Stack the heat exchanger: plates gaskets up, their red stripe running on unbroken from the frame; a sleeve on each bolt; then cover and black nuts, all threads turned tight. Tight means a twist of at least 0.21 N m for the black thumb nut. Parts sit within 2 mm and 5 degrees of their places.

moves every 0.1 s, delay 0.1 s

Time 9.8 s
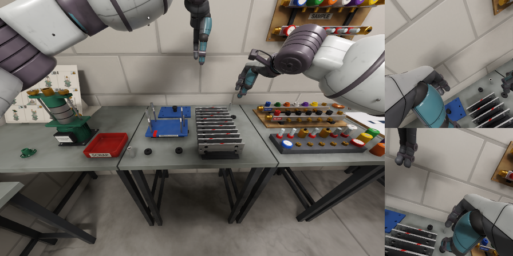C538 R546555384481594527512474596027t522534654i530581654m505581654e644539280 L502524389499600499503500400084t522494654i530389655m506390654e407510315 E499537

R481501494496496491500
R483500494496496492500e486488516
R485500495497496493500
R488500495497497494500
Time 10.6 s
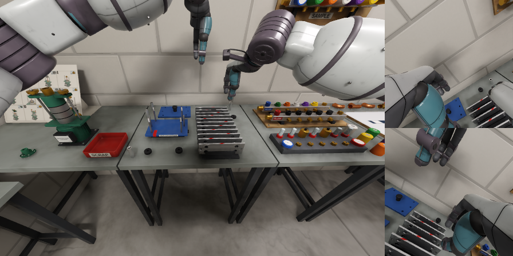C538 R535556380498598518499482598027t522534654i530581654m505581654e635534289 L502523388499600500503500400084t522494654i530389655m506390654e407510314 E499537

hold
R500500500
hold
hold
R500511501i500501500m500501500 L493506497
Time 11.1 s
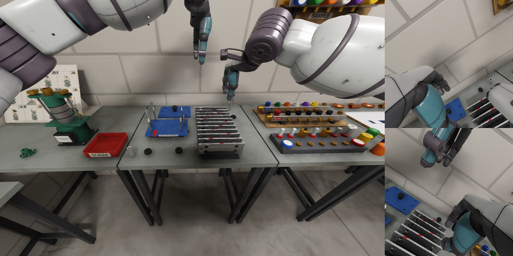C538 R534556379500599517498483599027t522534654i530581654m505581654e635533290 L502523388499600500503500400084t522494654i530389655m506390654e407510314 E499537

R501524501t500498499i500502500m500503500 L485513494
R501539501i500502500e505515496 L475523491
R500547501500501500500t500498500e505518496 L467529488
R500542500e502517498 L462534486500500500500
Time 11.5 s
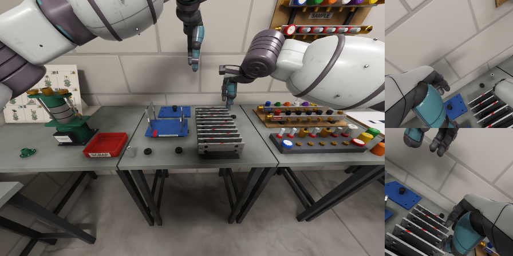C538 R535568379500599517498483599031t521533653i530583654m505584654e636537289 L495530385499600500503500400084t522494654i530389655m506390654e400514313 E499537

R500530500e502513498 L461535485
R500515500 L461536484500501500500
L461535484e459521478
R500500499 L462534485e462519477
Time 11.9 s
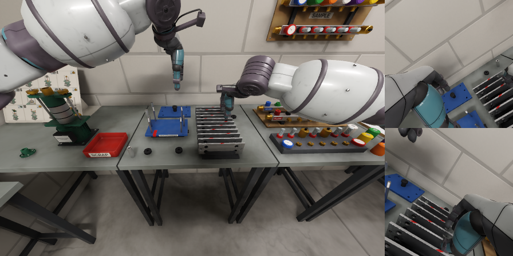C538 R535579380500599517499483599032t521532653i530584654m505584654e636543288 L476548378499600501502501400084t522494654i530389655m506390654e376527303 E499537

L465532486e466517477
L473525489500500500500e474514481
L482516493
L492508497
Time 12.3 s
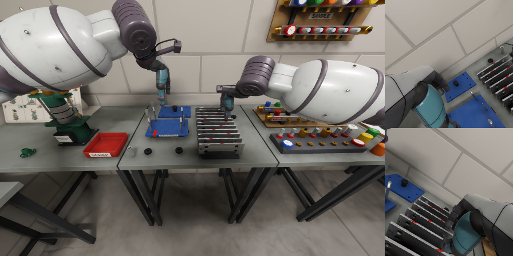C538 R535579379500599517499483599032t521532653i530584654m505584654e637543288 L464558373499600501502502400084t522494654i530389655m506390654e366532296 E499537

L498503499
hold
hold
R499503500500499500500t500502500i500499500m500499500
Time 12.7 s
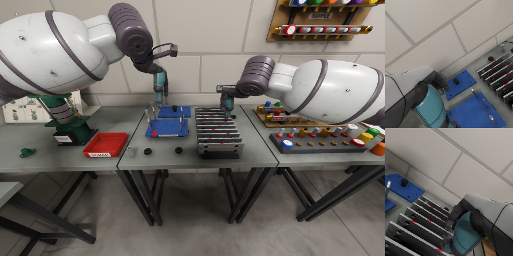C538 R535579379500599517499483599032t521532653i530584654m505584654e636543288 L463560372499600501502501400084t522494654i530389655m506390654e364534294 E499537

R499507500t500506500i500496500m500496500
R500509500
R500510500t500505500i500496500m500496500
R500511499t500504500i500496500m500496500
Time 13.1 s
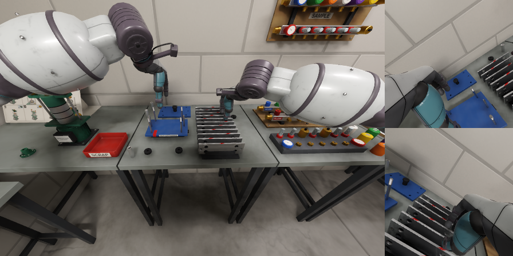C538 R534581379500599517498483599023t521537653i530580654m505581654e637544288 L463560372499600501502501400084t522494654i530389655m506390654e364534294 E499537

R500511499t500504500i500496500m500496500
R500510500t500504500i500496500m500496500
R500508500t500504500i500496500m500495500
R500507500t500504500i500496500m500496500
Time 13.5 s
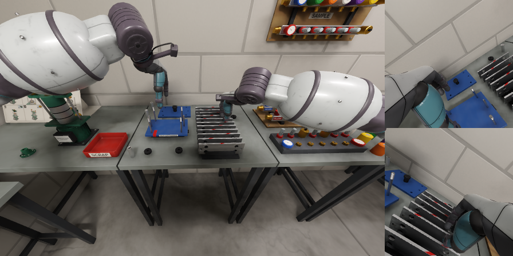C538 R534586379500599517498483599013t522543653i530575654m506576654e637546288 L463560373499600501502501400084t522494654i530389655m506390654e364534294 E499537

R500506500t500504500i500495500m500496500
R500505500t500504500i500495500m500496501
Rt500504500i500495500m500497501
R500503501t500499500i500495500m500502500
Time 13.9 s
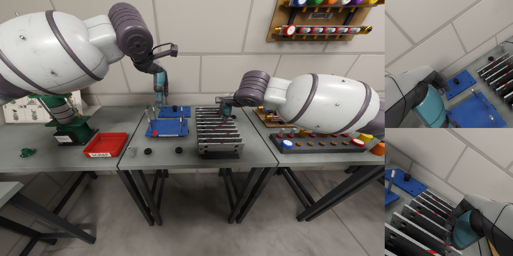C538 R534587379500598517498483598003t522547653i530570655m506570654e637547288 L463559373499600501502501400084t522494654i530389655m506390654e364534294 E499537

R500503501t500504498i500497499m500499499
R500501501t501510496i500495497m500497498
R500498500t501515495i500493496m501496499e499495501
R500495500
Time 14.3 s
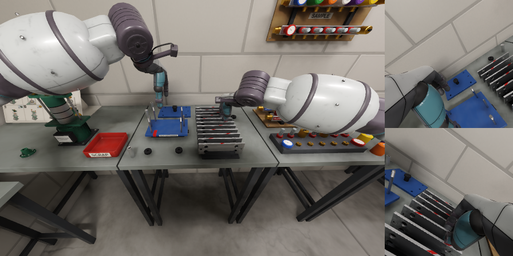C538 R534587379500599517498483598001t522548653i530569654m505569654e637547288 L463560373499600501502501400084t522494654i530389655m506390654e364534294 E499537

R500493500t501512496
R500495500i499492497
hold
hold
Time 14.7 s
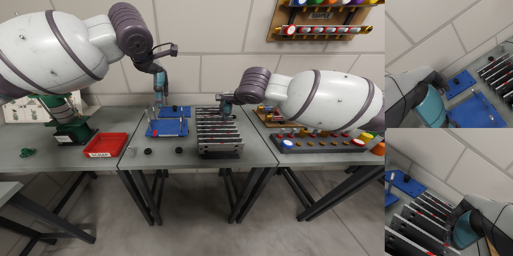C538 R534585379500599517498483599000t522549652i530569654m506569654e637546288 L463559372499600501502501400084t522494654i530389655m506390654e364534294 E499537

hold
R500490500 L502499501498500500500
R500479500 L504497503497500500500
R500466500e500486501 L507495505495500500500
R499459499502500500500e498482502 L510494506493500500500
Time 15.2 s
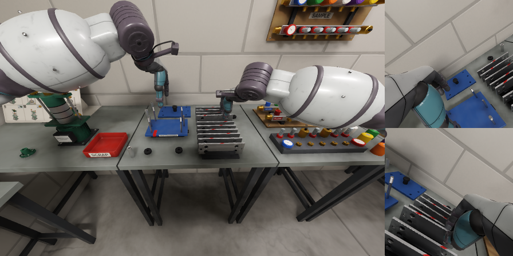C538 R534579379500599517498483599000t522549652i529569654m506569654e637542288 L464559373499600498502498400084t522494654i530389655m506390654e367533296 E499537

R493461496507500500500e499486501 L512492508492500500500
R486470493513500501500e498492501 L514491510491500500500
R482483491517500501500 L515491511489500501500
R481493491518500500500 L516491511489500500500
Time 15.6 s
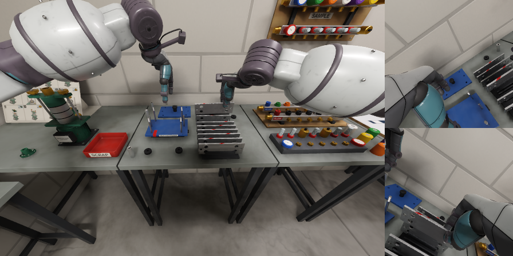C538 R531565378499596527498473596000t522549652i529569654m506569654e636538289 L469556376499599486502486401084t522494654i530389655m506390654e373530301 E499537

R481499491519500500500 L516491511489500500500
R480499491519500501500 L515491511489500500500
R479498490519500501500e493514507 L515490511489500500500
R480498491518500501500e490513509 L516490511490500500500
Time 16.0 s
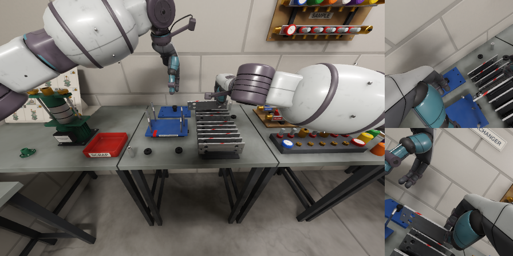C538 R523562375499585553498447585000t522549652i529569654m506569654e635543290 L476552380499595469502469405084t522494654i530389655m506390654e386527309 E499537

R480499491518500500500e490515510 L516492510490499500500
R480500491519500500500e487518511 L516496508489500501500e530485510
R480499492519500500500e487519511 L517503503490500501500e523483507
R481500492518500501500e484519512 L517511497493500500500e515494504
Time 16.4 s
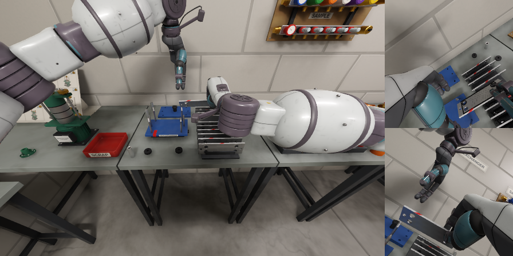C538 R513560372498565576499424564000t522549652i529569654m506569654e628552296 L483548383499588452502452412084t522494654i530389655m506390654e402520315 E499537

R481500492518500501500t502511496m500495497e485519511 L512516493
R481500493517500500500e484517511 L507516491499500500500
R486500495513500500500 L504512492
R491500497509500500500 L503509494
